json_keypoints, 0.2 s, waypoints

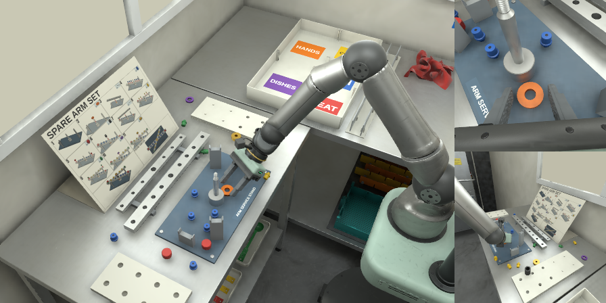R 578 140 22, 35 61 -71, 87 -50 0, 50. Camera 180 891 1089, 32 -60 -73, -88 -48 0
{"arm": {"points": [535.5, 66.0, 106.5, 547.4, 157.3, 21.9, 608.1, 122.3, 21.7]}}

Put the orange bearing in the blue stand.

{"arm": {"points": [537.8, 69.6, 102.4, 549.8, 160.8, 17.8, 610.5, 125.8, 17.6]}}
